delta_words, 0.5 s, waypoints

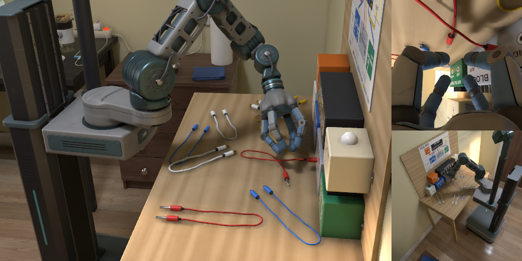R 223 686 1193, 15 71 -69, 80 -49 -33, 38, tips 0 -28 157, 29 0 157, 0 28 157, -28 0 157. Base. Camera 1551, -2 47 88, 100 5 0

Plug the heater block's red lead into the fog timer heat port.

R left 5 down 17 near 10 cw 14 close 1i500500500r500500500 B500500500
